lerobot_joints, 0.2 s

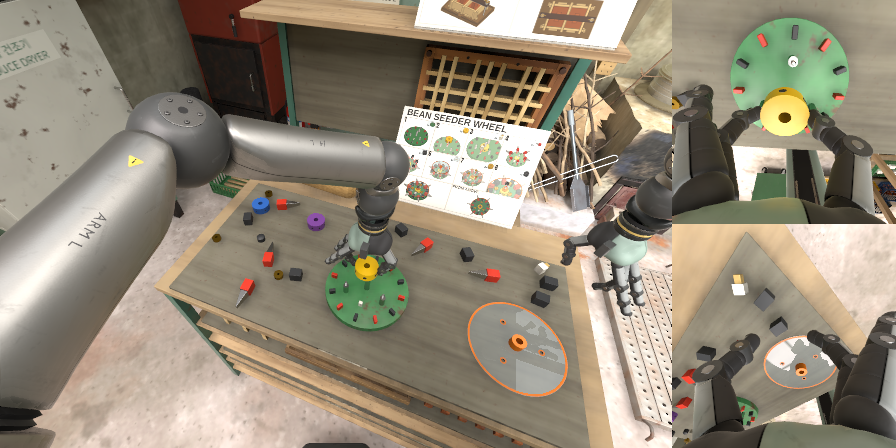R joints 107 66 -127 76 -70 12 -108, 507 -563 143, -1 0 -100, -88 -47 0, 55, tips 0 -38 145, 23 101 131, 0 35 146, -23 101 131. L joints 97 -6 -116 73 -66 13 -121, 536 -74 127, 2 0 -100, -38 -93 -1, 47, tips 0 34 144, 23 -83 143, 0 -30 146, -23 -89 140. Torso joints 829. Base. Head 0 48. Camera 135 -3 724, 67 0 -75, 0 -100 0
{"right_j1.pos": 106.7, "right_j2.pos": 66.0, "right_j3.pos": -127.3, "right_j4.pos": 76.4, "right_j5.pos": -70.2, "right_j6.pos": 11.5, "right_j7.pos": -107.8, "right_grip.pos": 44, "right_thumb_x.pos": 0.0, "right_thumb_y.pos": -37.9, "right_thumb_z.pos": 144.6, "right_index_x.pos": 23.0, "right_index_y.pos": 100.8, "right_index_z.pos": 130.8, "right_middle_x.pos": 0.0, "right_middle_y.pos": 34.9, "right_middle_z.pos": 146.4, "right_ring_x.pos": -23.0, "right_ring_y.pos": 100.8, "right_ring_z.pos": 130.8, "left_j1.pos": 97.0, "left_j2.pos": -6.5, "left_j3.pos": -116.1, "left_j4.pos": 73.4, "left_j5.pos": -65.8, "left_j6.pos": 12.7, "left_j7.pos": -120.9, "left_grip.pos": 37, "left_thumb_x.pos": 0.0, "left_thumb_y.pos": 34.2, "left_thumb_z.pos": 144.5, "left_index_x.pos": 23.0, "left_index_y.pos": -83.4, "left_index_z.pos": 143.0, "left_middle_x.pos": 0.0, "left_middle_y.pos": -30.5, "left_middle_z.pos": 146.3, "left_ring_x.pos": -23.0, "left_ring_y.pos": -88.9, "left_ring_z.pos": 140.1, "t1.pos": 828.8, "forward.pos": 0.0, "left.pos": 0.0, "turn_left.pos": 0.0, "pan.pos": 0.1, "tilt.pos": 48.0}

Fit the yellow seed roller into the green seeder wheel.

{"right_j1.pos": 106.7, "right_j2.pos": 66.0, "right_j3.pos": -127.3, "right_j4.pos": 76.4, "right_j5.pos": -70.1, "right_j6.pos": 11.5, "right_j7.pos": -107.8, "right_grip.pos": 44, "right_thumb_x.pos": 0.0, "right_thumb_y.pos": -37.7, "right_thumb_z.pos": 144.6, "right_index_x.pos": 23.0, "right_index_y.pos": 103.2, "right_index_z.pos": 128.5, "right_middle_x.pos": 0.0, "right_middle_y.pos": 35.2, "right_middle_z.pos": 146.4, "right_ring_x.pos": -23.0, "right_ring_y.pos": 103.2, "right_ring_z.pos": 128.5, "left_j1.pos": 96.8, "left_j2.pos": -7.1, "left_j3.pos": -115.8, "left_j4.pos": 74.1, "left_j5.pos": -65.9, "left_j6.pos": 11.8, "left_j7.pos": -119.7, "left_grip.pos": 26, "left_thumb_x.pos": 0.0, "left_thumb_y.pos": 12.2, "left_thumb_z.pos": 138.5, "left_index_x.pos": 23.0, "left_index_y.pos": -83.1, "left_index_z.pos": 143.2, "left_middle_x.pos": 0.0, "left_middle_y.pos": 2.5, "left_middle_z.pos": 134.3, "left_ring_x.pos": -23.0, "left_ring_y.pos": -89.1, "left_ring_z.pos": 140.2, "t1.pos": 828.8, "forward.pos": 0.0, "left.pos": 0.1, "turn_left.pos": 0.0, "pan.pos": 0.1, "tilt.pos": 48.0}
